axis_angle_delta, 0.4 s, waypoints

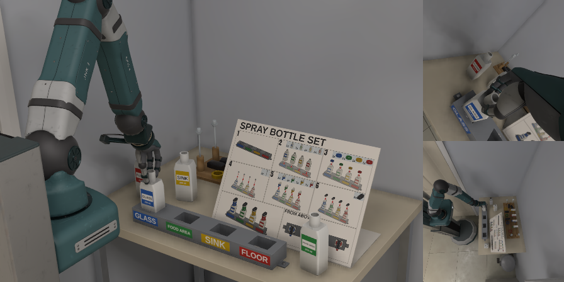R 511 160 142, 1 0 -100, 95 30 1, 27, tips 15 23 125, 24 64 125, 7 66 125. Base. Camera -677 -945 889, 74 56 -38, 59 -81 -4

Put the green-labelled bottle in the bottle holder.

position: 0.1 -0.4 2.9; rotation: 0.02 -0.16 -0.99 0.5; gripper: 4.2; thumb: 0.0 -0.5 0.0; index: 0.0 1.1 0.0; middle: 0.0 0.9 0.1
base: 0.0 0.0 0.0
